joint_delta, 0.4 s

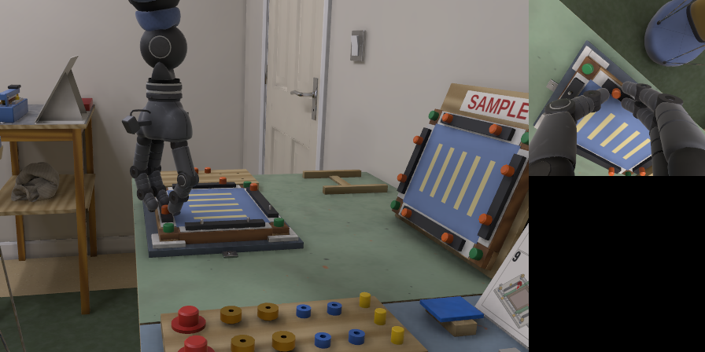R joints 116 38 -117 130 -69 9 40, 578 -163 67, 0 0 -100, -75 66 0, 20, tips 0 -24 176, 15 17 177, -15 19 178. Torso joints 623. Base. Camera 721 -1117 339, 3 97 -23, 100 -2 3

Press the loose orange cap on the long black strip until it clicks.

R503500502500498504500499t500502500i500503500m500502500 B500500500
